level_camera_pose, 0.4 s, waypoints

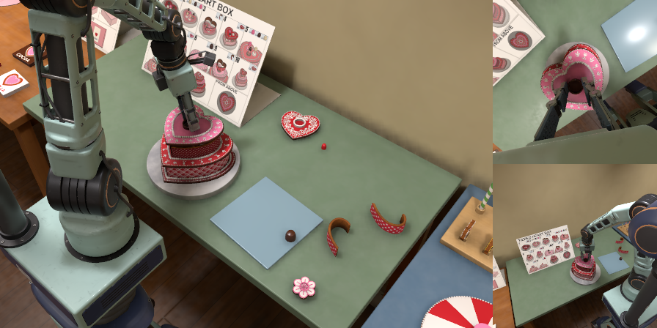R -145 903 969, 12 99 5, 44 0 -90, 33. Base. Camera 1074, 0 74 67, 100 1 0
R464726492512599505544500410033 B500500500

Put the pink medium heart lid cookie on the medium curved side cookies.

R464728492512599505544500410031
